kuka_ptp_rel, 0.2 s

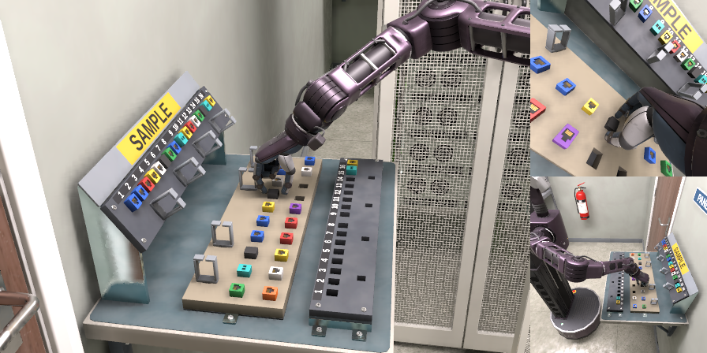R joints 96 40 -118 86 60 -43 64, 613 -178 37, 0 0 -100, 100 3 0, 15, tips 13 20 104, 13 59 105, 5 36 62, -8 34 56, -18 33 50. Torso joints 656. Base. Camera 380 789 597, 22 -85 -47, -97 -23 -5

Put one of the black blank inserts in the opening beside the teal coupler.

PTP_REL {A1 -0.61, A2 -0.32, A3 0.06, A4 -0.53, A5 -0.41, A6 0.31, A7 0.21}
GRIP(15.4)
